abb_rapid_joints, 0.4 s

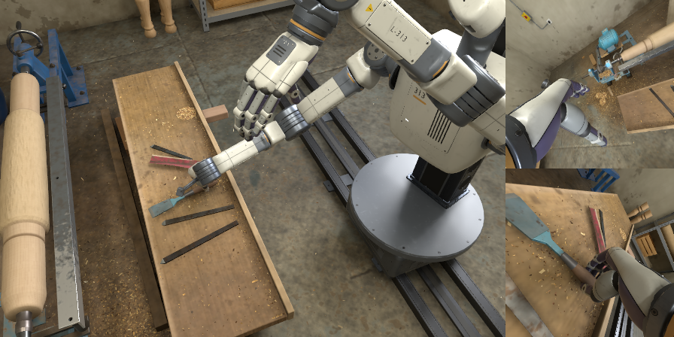R joints 42 23 -20 47 -8 -93 82, 590 -477 22, -21 -1 -98, 4 -100 0, 22, tips 17 29 124, 22 66 125, 4 65 125, -12 62 122, -28 62 109. L joints 130 -13 -75 18 78 -98 31, 624 -29 703, 0 0 -100, -100 0 0, 96, tips 15 12 123, 21 -106 124, 4 -106 125, -13 -107 122, -28 -104 102. Torso joints 262. Base. Camera 933 390 1159, -35 -55 -76, -82 57 -4
T_ROB_R: MoveAbsJ [41.8,22.7,-19.7,47.2,-8.0,-93.4,82.1], vmax, fine, tool0;
T_ROB_R: g_MoveTo 21.7;
T_ROB_R: Set_thumb [16.9,29.0,123.9];
T_ROB_R: Set_index [21.8,66.2,125.5];
T_ROB_R: Set_middle [4.4,65.2,125.0];
T_ROB_R: Set_ring [-12.2,62.4,121.7];
T_ROB_R: Set_little [-27.8,62.0,109.4];
T_ROB_L: MoveAbsJ [130.4,-12.8,-75.2,18.3,77.7,-97.5,30.7], vmax, fine, tool0;
T_ROB_L: g_MoveTo 96.0;
T_ROB_L: Set_thumb [15.1,12.0,123.1];
T_ROB_L: Set_index [21.1,-105.6,124.2];
T_ROB_L: Set_middle [4.0,-106.2,125.3];
T_ROB_L: Set_ring [-12.5,-106.9,121.5];
T_ROB_L: Set_little [-28.1,-104.4,102.2];
Set_torso [261.7];
Set_base [0.0,0.0,0.0];

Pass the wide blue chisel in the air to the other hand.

T_ROB_R: MoveAbsJ [34.9,26.8,-17.1,64.3,-6.3,-96.8,84.9], vmax, fine, tool0;
T_ROB_R: g_MoveTo 6.6;
T_ROB_R: Set_thumb [17.9,64.0,107.9];
T_ROB_R: Set_index [20.5,45.9,118.1];
T_ROB_R: Set_middle [4.0,55.5,121.2];
T_ROB_R: Set_ring [-11.8,56.9,120.0];
T_ROB_R: Set_little [-27.7,62.4,109.4];
T_ROB_L: MoveAbsJ [130.4,-12.5,-75.2,18.8,77.7,-97.6,30.9], vmax, fine, tool0;
Set_base [0.1,0.2,0.0];
